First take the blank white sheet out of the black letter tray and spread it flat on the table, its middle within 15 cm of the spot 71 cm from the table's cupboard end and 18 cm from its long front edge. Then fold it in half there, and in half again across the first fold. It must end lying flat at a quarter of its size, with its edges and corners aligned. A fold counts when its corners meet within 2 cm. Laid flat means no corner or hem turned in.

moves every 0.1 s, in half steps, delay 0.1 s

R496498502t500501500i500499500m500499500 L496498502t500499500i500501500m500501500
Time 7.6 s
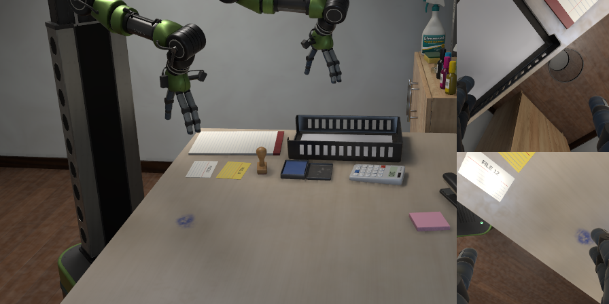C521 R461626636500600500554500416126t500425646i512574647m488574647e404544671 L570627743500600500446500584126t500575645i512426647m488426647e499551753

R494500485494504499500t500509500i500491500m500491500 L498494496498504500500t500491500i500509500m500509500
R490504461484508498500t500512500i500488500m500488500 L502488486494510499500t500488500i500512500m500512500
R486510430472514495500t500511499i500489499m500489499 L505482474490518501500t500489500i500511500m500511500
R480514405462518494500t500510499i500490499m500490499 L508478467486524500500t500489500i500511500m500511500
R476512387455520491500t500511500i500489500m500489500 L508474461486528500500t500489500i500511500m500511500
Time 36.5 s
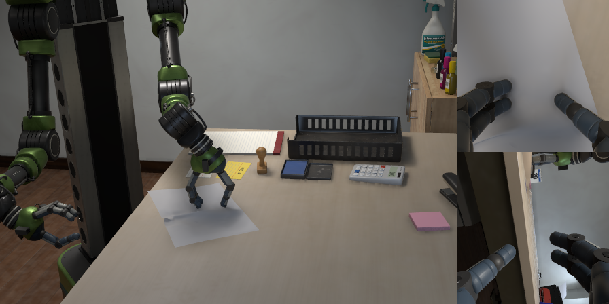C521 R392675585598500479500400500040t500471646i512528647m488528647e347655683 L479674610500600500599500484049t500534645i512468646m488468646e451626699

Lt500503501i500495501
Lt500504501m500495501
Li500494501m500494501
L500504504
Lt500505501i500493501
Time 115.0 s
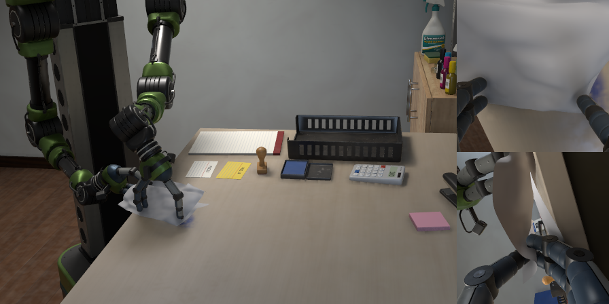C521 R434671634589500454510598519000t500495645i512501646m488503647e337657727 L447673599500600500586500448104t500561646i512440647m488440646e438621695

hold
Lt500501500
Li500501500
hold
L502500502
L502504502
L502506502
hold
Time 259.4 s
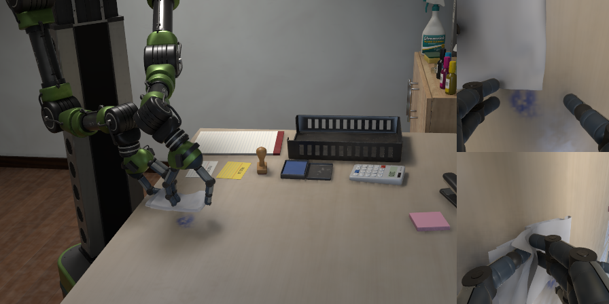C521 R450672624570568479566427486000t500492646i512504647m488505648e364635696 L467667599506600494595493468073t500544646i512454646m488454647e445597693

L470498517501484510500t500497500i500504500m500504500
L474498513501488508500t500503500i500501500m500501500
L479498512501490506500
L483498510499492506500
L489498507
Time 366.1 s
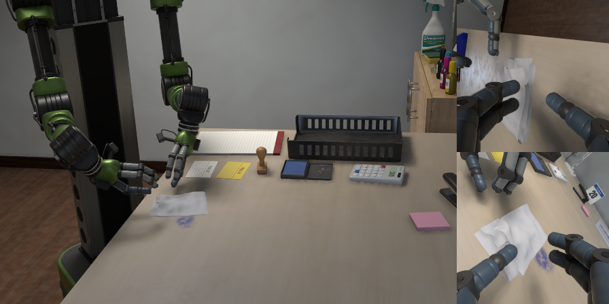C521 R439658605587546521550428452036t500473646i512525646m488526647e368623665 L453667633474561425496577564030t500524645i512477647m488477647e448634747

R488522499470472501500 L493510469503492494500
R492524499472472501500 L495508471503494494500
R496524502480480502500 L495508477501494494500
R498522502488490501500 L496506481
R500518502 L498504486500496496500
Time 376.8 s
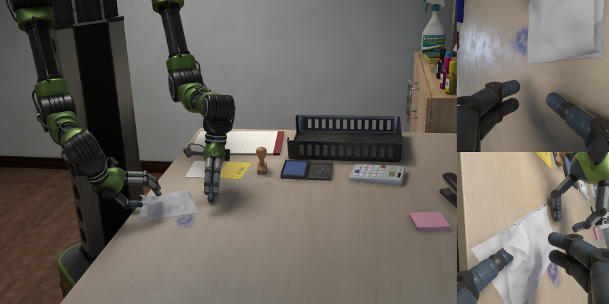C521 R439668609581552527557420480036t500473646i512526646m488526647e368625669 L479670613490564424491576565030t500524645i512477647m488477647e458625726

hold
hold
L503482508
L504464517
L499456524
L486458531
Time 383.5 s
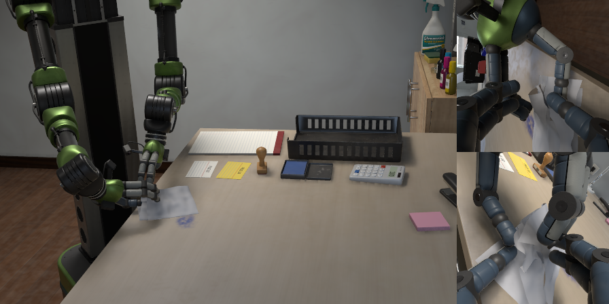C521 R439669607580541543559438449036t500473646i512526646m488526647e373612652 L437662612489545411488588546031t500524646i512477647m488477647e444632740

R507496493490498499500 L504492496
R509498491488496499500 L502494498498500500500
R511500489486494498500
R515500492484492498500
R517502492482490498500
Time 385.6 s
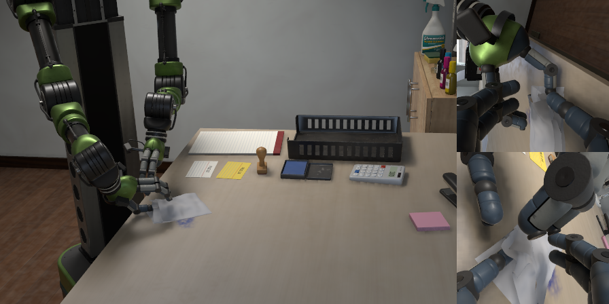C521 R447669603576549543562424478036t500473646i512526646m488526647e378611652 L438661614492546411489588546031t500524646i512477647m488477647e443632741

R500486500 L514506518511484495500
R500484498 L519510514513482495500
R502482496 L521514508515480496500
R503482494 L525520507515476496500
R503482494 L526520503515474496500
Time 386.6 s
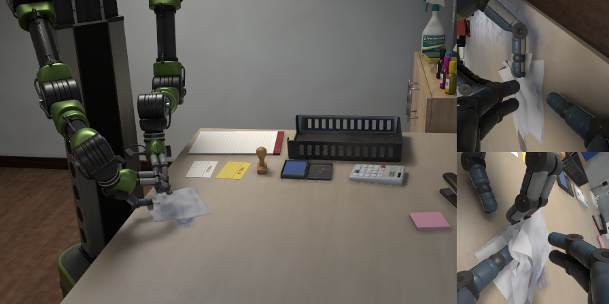C521 R447663601576549543562424478036t500473646i512526646m488526647e379610651 L446667618515559421481580556031t500524646i512477647m488477647e442631738

hold
hold
L530500503497494508500
L560502505496488516500
R500498502 L582504505496484522500
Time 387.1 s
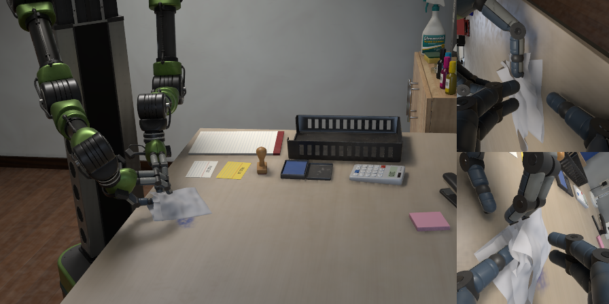C521 R447663601576549543562424478036t500473646i512526646m488526647e379610651 L446667618515559421480580556031t500524646i512477647m488477647e443631738

L582504503496484522500
L567502493496490516500
L548500483
L529500477
L517504478
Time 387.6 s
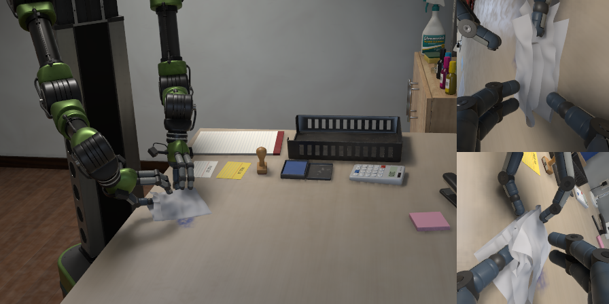C521 R448663601576549543562424478036t500473646i512526646m488526647e379609651 L462668617515559420465578551031t500524646i512477647m488477647e448631737

L508506483
L505508491
L502510498
hold
L500504502
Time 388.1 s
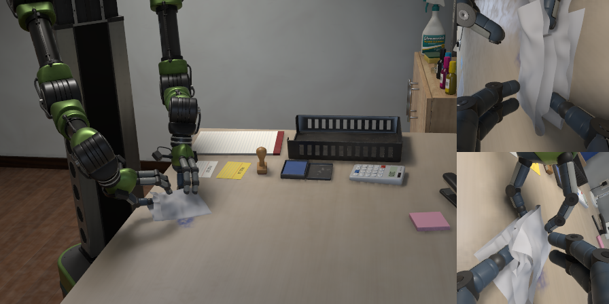C521 R448663601576549543562424478036t500473646i512526646m488526647e379610651 L464669613515559420465578551031t500524646i512477647m488477647e449630734

hold
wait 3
L500500502
hold
R499504506 L500502502
R497510508
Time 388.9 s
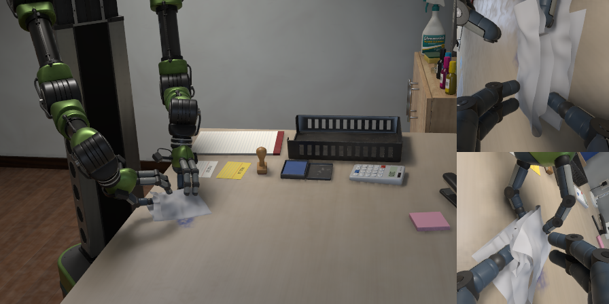C521 R447663601576549543562424478036t500473646i512526646m488526647e379610651 L464670613515559420465578551030t500524646i512477647m488477647e449630734

R497516510
R497516510 Lt500500499
R497518510
R497516510
R497514508
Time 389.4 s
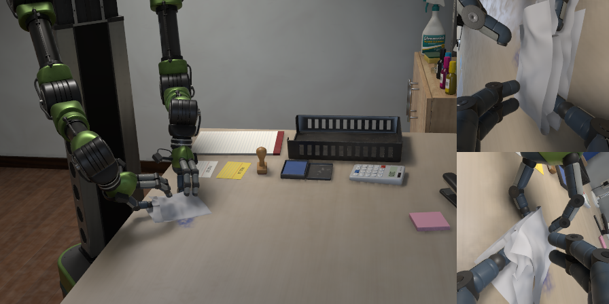C521 R447666602576549543561424478036t500473646i512526646m488526647e378610652 L464671613515559420465578551030t500523645i512477647m488477647e449630734

R497512508
hold
hold
hold
hold
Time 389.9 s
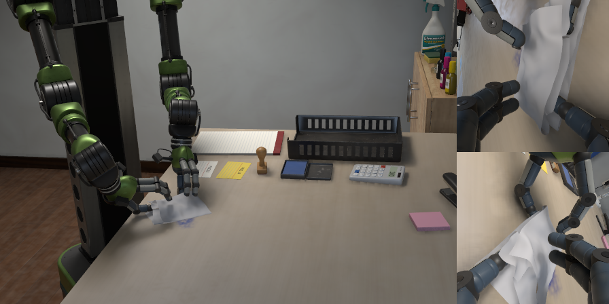C521 R447669603576549543562424478036t500473646i512526646m488526647e378611652 L464671613515559420465578551030t500524645i512477647m488477647e449630734

L500500502
hold
L500502502
Lt500501501
L500502502
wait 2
L502500500508500503500t500503501
L502500498516500504500
L502500496520498504500t500504501
L500500496518500502500t500504501
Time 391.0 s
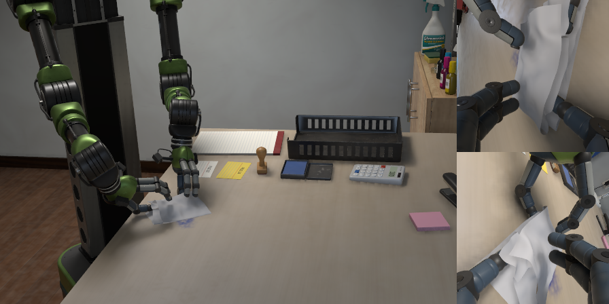C521 R447669603576549543562424478036t500473646i512526646m488526647e378611652 L464671613514562423464576554028t500522645i512477647m488477647e449629732

L500500498512500501500
Lt500504501
Lt500505501
hold
hold
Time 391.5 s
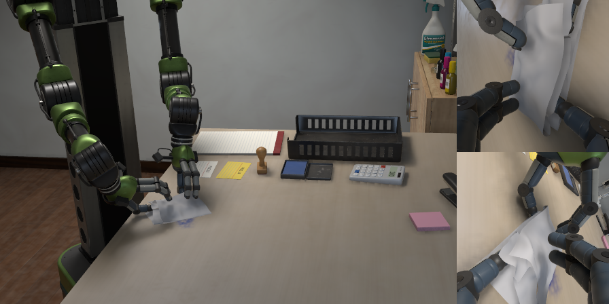C521 R447669603576549543562424478036t500473646i512526646m488526647e378611652 L464671612514568428463571560029t500523645i512477647m488477647e450626727

R494498501 L500502504t500505501
R490498499
R484498498
R480498496
R476498495 Lt500506501
R474498495
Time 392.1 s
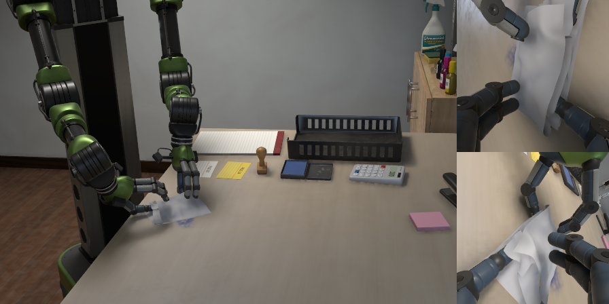C521 R444669603576549543561424478036t500473646i512526646m488526647e377612652 L464671612514568428463571560029t500523645i512477647m488477647e450626727

R474498495
R472496495
R472496495
R470494495
R474494495 Lt500506501
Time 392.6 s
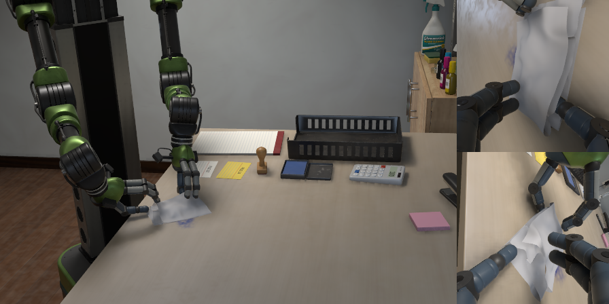C521 R439669601576549542561424478036t500473646i512526646m488526647e374612652 L464671612514568428463571560030t500524645i512477647m488477647e450626727

R478494496
R486496498
hold
hold
hold
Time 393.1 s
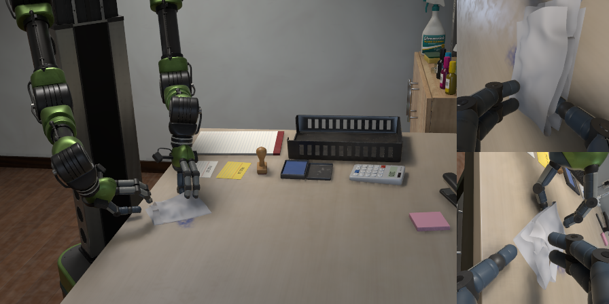C521 R434668600576549542561424478036t500473646i512526646m488526647e372613652 L464671612514568428463571560030t500524645i512477647m488477647e450626727

R500486498493498507500t500505500i500496500m500496500 Lt500507501
R503474492484496514500t500506500i500495500m500495500
R510466485477494522500t500506500m500495500
R520464480473492525500t500504500i500495500m500495500
R529470475471492527500t500504499i500498500m500497500
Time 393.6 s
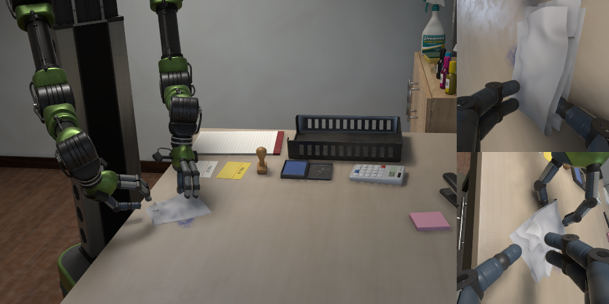C521 R435664598570559539568428486025t500479646i512521646m488521647e374613653 L464671612514568428463571560030t500524645i512477647m488477647e450626727

R537476474469492529500t500501500i500498500m500498500
R541486474469492529500
R547488477468494531500i500499500
R552496482468494531500
R556500486468494531500
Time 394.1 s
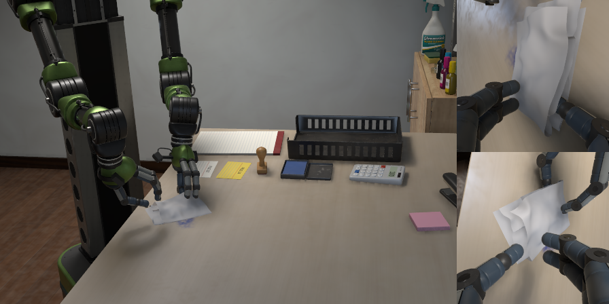C521 R443661592553580527582443505021t500481646i512518646m488518647e383609652 L464671612514568428463571560030t500524645i512477647m488477647e450626727

R557508490469492529500
R555512494469492529500 Lt500506502
R551518498469492529500
R546522501468492531500
R540526504468494531500
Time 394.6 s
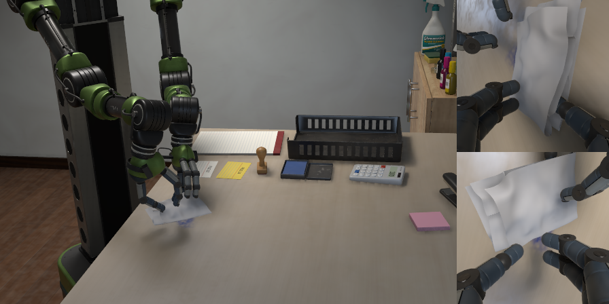C521 R454664589533594509592465520021t500480646i512518646m488518647e395603654 L464671612514568428463571560030t500524646i512477647m488477647e450626727

R533528508469494529500
R527530511471494525500
R519530510475494521500
R511526507484496514500
R504520504 Lt500506501
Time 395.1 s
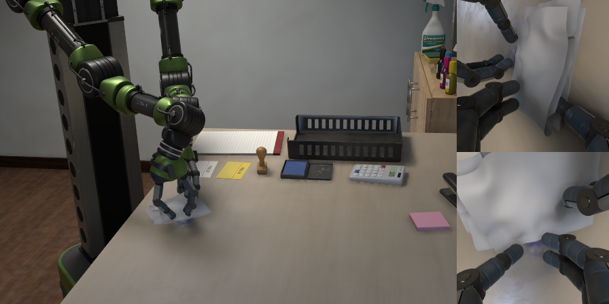C521 R460671590515598491595489530021t500480646i512518646m488518647e406598658 L464671612513568428463571560030t500524646i512477647m488477647e450626727

R498514502
R498510502
hold
R498506504
hold
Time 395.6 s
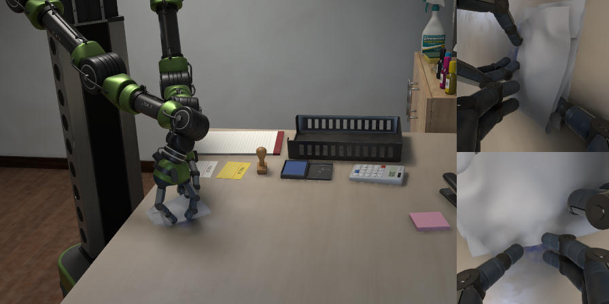C521 R460674590513599489595491530021t500481646i512518646m488518647e408595658 L464671612513568428463571560030t500524646i512477647m488477647e450626727

hold
hold
L500500502
L500498504
L497498512
L492498519
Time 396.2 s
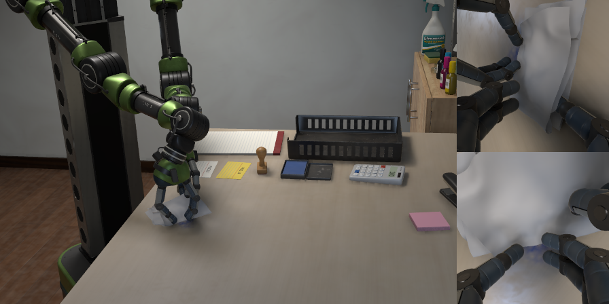C521 R460674590512599488595492530021t500481645i512518646m488518647e408595658 L464670612513568428463571560031t500525646i512477647m488477647e450626727

Ri500499501 L489498525498502498500t500504501
L485498528496502496500t500503500
L481498530495504493500
L475494529493506491500t500502500
Ri500500499 L463492524491508489500t500501500
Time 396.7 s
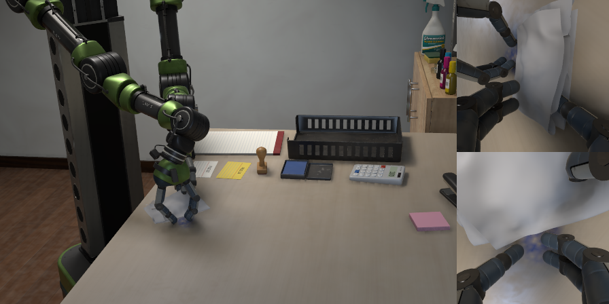C521 R460674590512599488595492530020t500481645i512518647m488518647e408595658 L462670618514566426465573559033t500527646i512477647m488477647e448629733

L450488517489510487500t500499500
L441486505490512485500t500497500
L436486497492512485500
L443488490493508487500t500497500
L457492489
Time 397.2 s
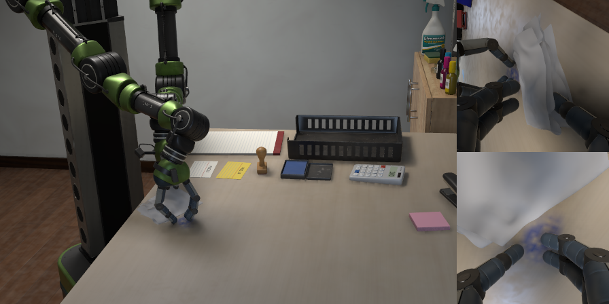C521 R460674590512599488595492530020t500481645i512518646m488518647e408595658 L451667619515560421478580556031t500525646i512477647m488477647e444632739

L475494493498502496500
L488496497
hold
hold
hold
R500494504502494498500 L500500502500500502500
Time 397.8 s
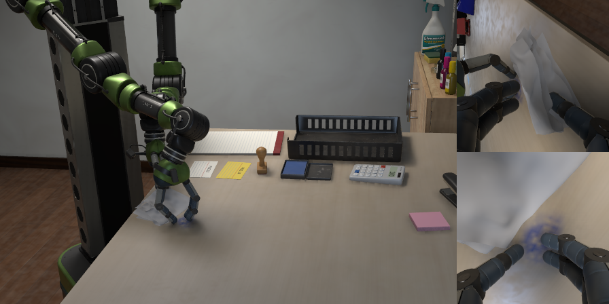C521 R460674590512599488595492530020t500481645i512518646m488518647e408595658 L446667618515559421481581556030t500524646i512477647m488477647e442631738

R500482504504486496500 L500502502502500502500
R497472506511474493500 L500504502504498502500
R493464507513466489500 L500506502504498504500
R489466513515462490500 L500508502504496504500
R486470515515460490500 L500510502504496504500
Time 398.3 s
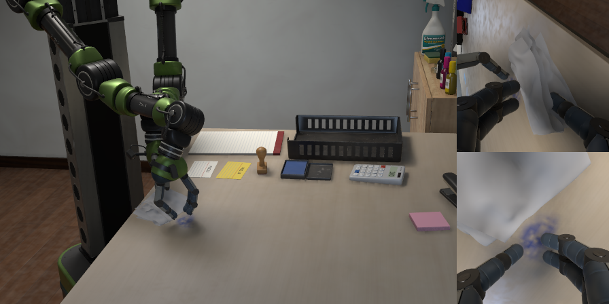C521 R460669591518598497589486544021t500480646i512518646m488518647e405600659 L446668618515560422478579557030t500524646i512477647m488477647e443631738

R486476517517458490500 L500508502504498504500
R486482519517458490500 L500508502504498504500
R484488520517458488500
R484494520517460488500 L500504502502498502500
R482498518517460490500
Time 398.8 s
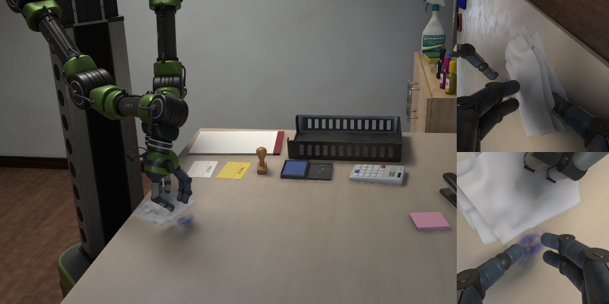C521 R457665595523596516570472566021t500480646i512518646m488518647e398607661 L446670618514563423475577558030t500524646i512477647m488477647e443631737

R484502518515460490500
R486506519515458490500
R486510521515460488500
R488514519517460490500
R490518517515462490500
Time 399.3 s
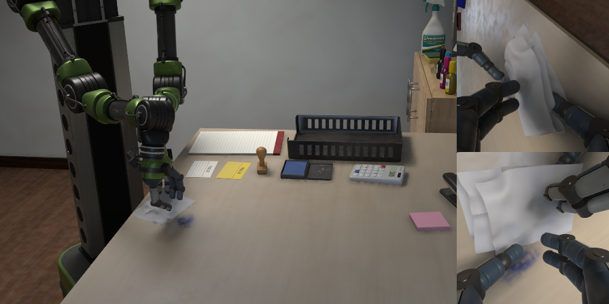C521 R454667599523591534545459579021t500480646i512518646m488518647e394609660 L446670618514563424475577559030t500524646i512477647m488477647e443631736

R493520509513470491500
R495522506509480495500
R498518502504490496500
R500514502
R500510502
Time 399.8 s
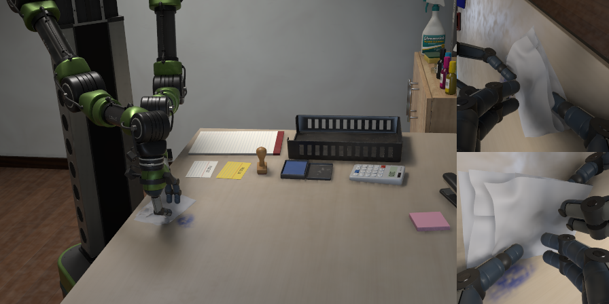C521 R453671600520587545529451582021t500481646i512518646m488518647e393607657 L446670618514563424475577559030t500524646i512477647m488477647e443631736

R500508502
hold
hold
hold
L500498500
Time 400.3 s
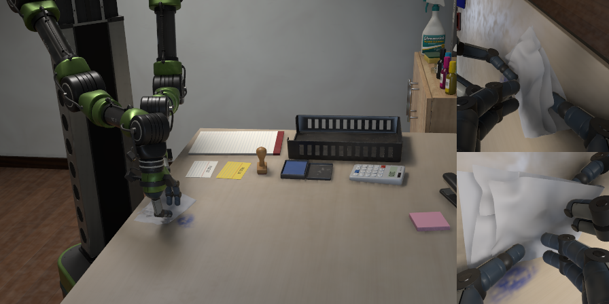C521 R453672600520587545528451582019t500483645i512518646m488518647e393607657 L446670618514563424475577559030t500524646i512477647m488477647e443631736

Rt500497501
R500500504500498500500
R498502504500494500500 L494498499500498500500
R498502504500488500500t500496501 L490498499500494500500
R498502504500480500500 L482498498500490500500
R498500504500474502500 L478500498500486500500
R498500504500472502500t500495501 L474498497500486500500
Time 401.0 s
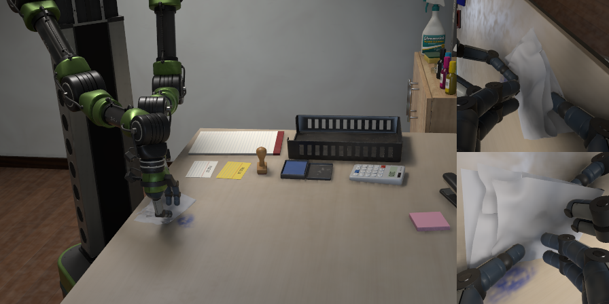C521 R453672600517587546523451584019t500482645i512518646m488518647e393607657 L445670618517563424473577558030t500524646i512477647m488477647e442630736

R498500504500472500500 L474498497500486500500
R498502504500474500500 L476498497500488500500
R496502504500478500500t500495502 L478500502500490500500
R498502504500484500500 L481500506500492500500
L483498512
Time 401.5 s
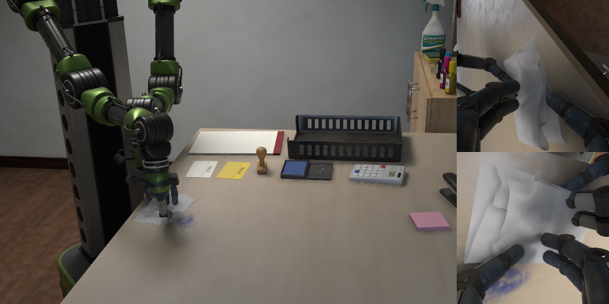C521 R452672600508587548506451587019t500482645i512518646m488518647e395605656 L440670617524563426467577555030t500524646i512477647m488477647e440630734

R498502504t500494502 L486498517
L486498521
L485500524
L483498524
L483500526
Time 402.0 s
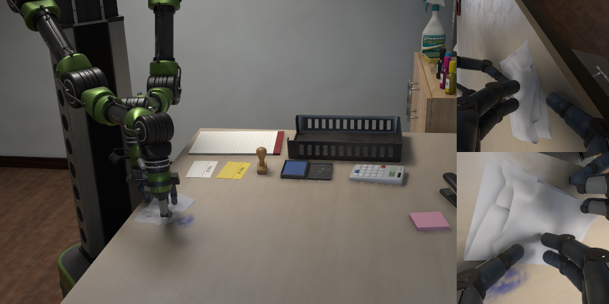C521 R452672600506587549503451587020t500481645i512518646m488518647e395604655 L437670620525563427466577555030t500524646i512477647m488477647e439631737

L483500524
L486500521
L488498517
hold
Rt500494501
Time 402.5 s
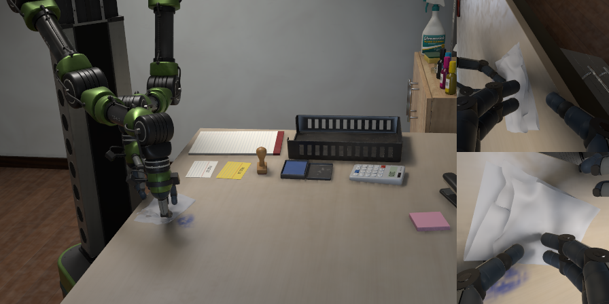C521 R452672601506587549503451587020t500481645i512518646m488518647e395604655 L433670624525563427466577555030t500524646i512477647m488477647e438632740

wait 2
Rt500494502
hold
R498498504
R498494504
R498484504
R496474502500502500500
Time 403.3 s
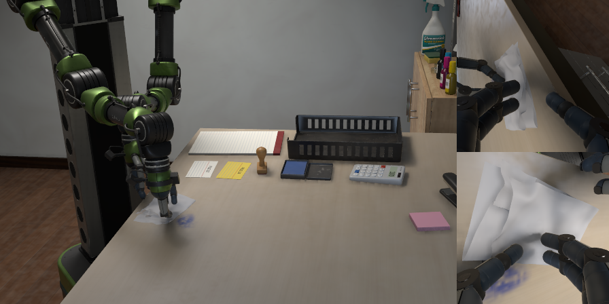C521 R452672601506587549503451587022t500480646i512518646m488518647e395604656 L433670625525563427466577555030t500524646i512477647m488477647e438632741

R490464499502508500500
R481460494506512499500t500502499
R469464488510518499500t500505498
R460470483514522498500
R452480479516526498500
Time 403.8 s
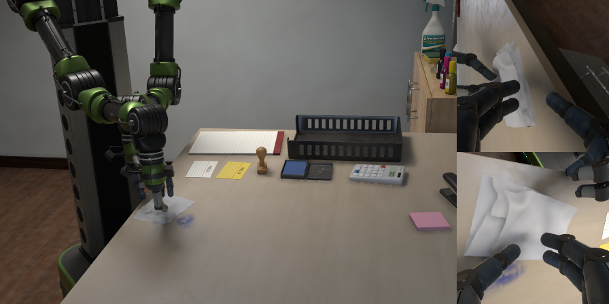C521 R449665600509586551508449585023t500478646i512518646m488518647e393606655 L433670625525563427466577555030t500524646i512477647m488477647e438632741

R450488476517528496500
R456494477517528496500
R464498480515524496500
R477498487510516497500
hold
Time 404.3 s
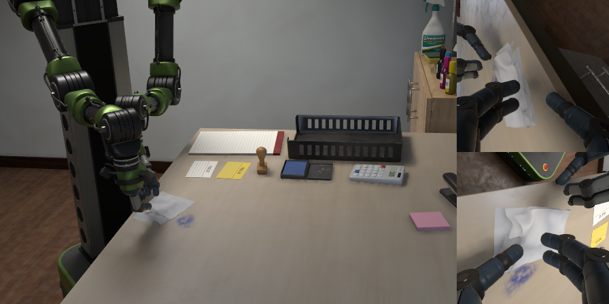C521 R440663594522579557523439576021t500480645i512518646m488518647e387604650 L433670625525563427466577555030t500524646i512477647m488477647e438632741

hold
hold
R496500498500500500500 L506486499500500504500t500504500i500496500m500496500
R493502491502500498500 L513474493501500510500
R490504481504500498500 L520458482504500521500
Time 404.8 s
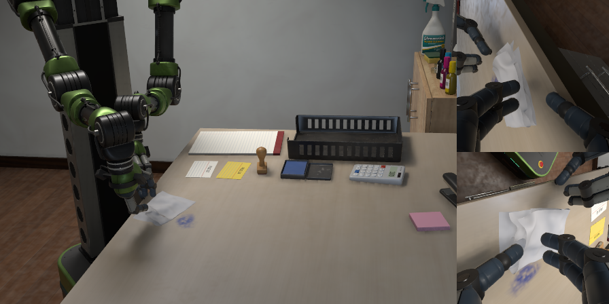C521 R439663593525577559525437573021t500480645i512518646m488518647e386604649 L433670625525563427466577555031t500525646i512476647m488476647e438632741

R489504475504500496500 L525452471505500529500
R487506470504500496500 L537454458506500537500
R485506470506500497500 L544464449507500541500
R487504472 L551476441509500543500
R488502479504500498500 L554484436509500543500
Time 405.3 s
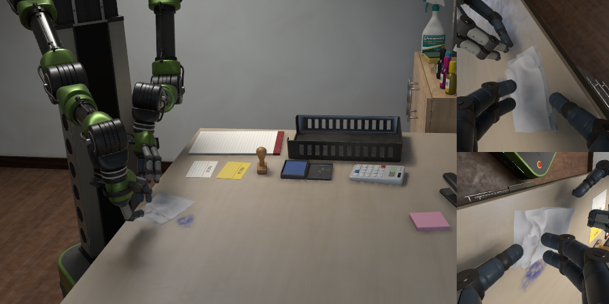C521 R437664588526574562523433571021t500480645i512518646m488518647e386595641 L439661618511570429451566557038t500528646i512473647m488473647e442629732

R491502487 L554494432507500543500
R494498495e512416461 L554502430507500543500
R496496502e511440473 L552512435507500543500
Re506464485 L547518443507500545500
L537526458507500543500
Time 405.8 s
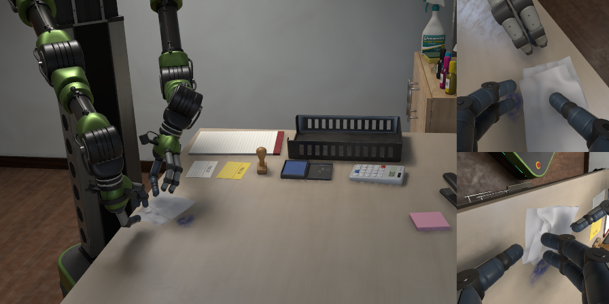C521 R435665584527572564523431569021t500480645i512518646m488518647e389579633 L450661603488574434433543561038t500528646i512473647m488473647e453618715

L527530471508498539500
L516532484505498529500
L509532495504498521500
R497496508 L500530502
L497526506
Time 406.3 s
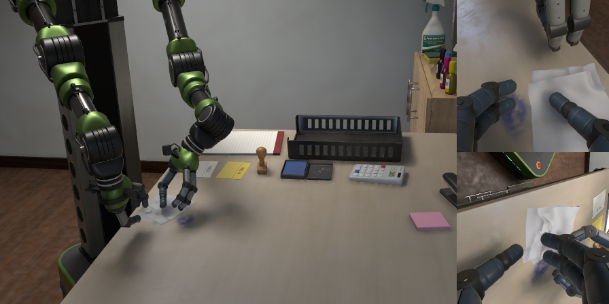C521 R435665584527573563523432569021t500480645i512518646m488518647e389576632 L455668596469571437424521561038t500528646i512473647m488473647e462605702

L495522506
L495520506
L497514506
L499510506
L499510506t500501500
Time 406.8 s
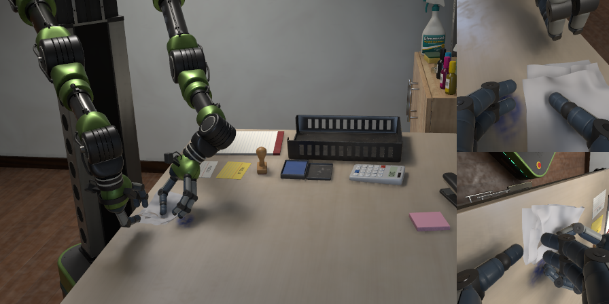C521 R435665584527573563523432569021t500480645i512518646m488518647e389577632 L454673596467571437423519561037t500527646i512473647m488473647e463602700

Lt500502500
L500506504
hold
Lt500503500
hold
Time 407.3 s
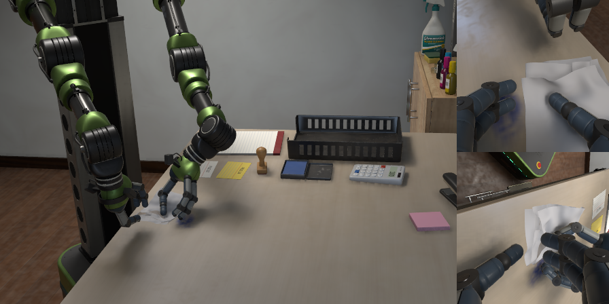C521 R435665584527573563523432569021t500480645i512518646m488518647e389577632 L454673596467571437423519561037t500527645i512473647m488473647e463601699

hold
Lt500503501
hold
Lt500499502i500504500m500504500
L497504506498502496500t500500501i500502499m500502499
L495502508497502494500t500495499i500506498m500506498
L495504508497504492500t500489496i500510497m500510497
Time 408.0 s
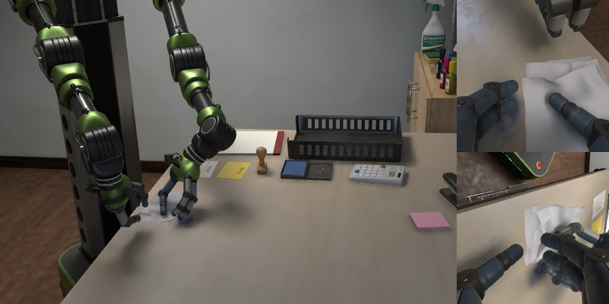C521 R435665584527573563523432569021t500480645i512518646m488518647e389577632 L454673596467571437424520562034t500527645i512475647m488476646e463601699

L493502507495504489500t500486495i500512497m500511497
L495500508495506489500t500489497m500509498
L493498509495504491500t500508504i500494502m500494502
L495496508497504494500t500511505i500491503m500491503
hold
